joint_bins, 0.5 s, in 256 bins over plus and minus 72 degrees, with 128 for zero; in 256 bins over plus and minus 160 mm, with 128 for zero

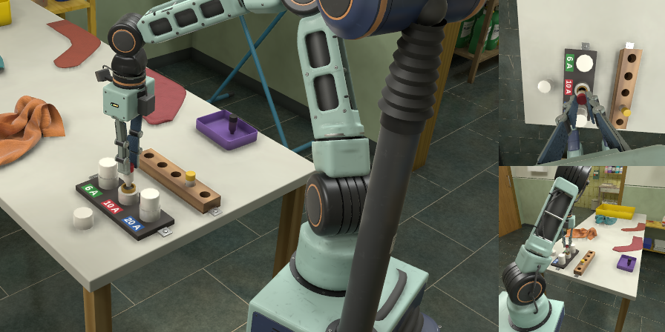R joints 42 32 55 101 -29 62 -164, 511 -3 113, 2 1 -100, 12 -99 0, 21. Torso joints 275. Base. Camera -319 921 897, 43 -73 -53, -83 -55 8

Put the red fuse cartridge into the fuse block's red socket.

125 132 124 132 123 121 131 0 128 128 128 128
